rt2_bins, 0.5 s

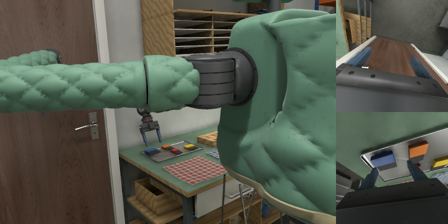R 913 -70 861, -39 -2 -92, -5 -100 4, 81. L 755 468 1159, 0 0 -100, 0 100 0, 110. Base. Camera -430 707 1346, 82 -54 -19, -56 -83 -6

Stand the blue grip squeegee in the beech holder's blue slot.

0 131 144 122 136 135 135 67 128 128 128 128 128 128 0 128 128 128
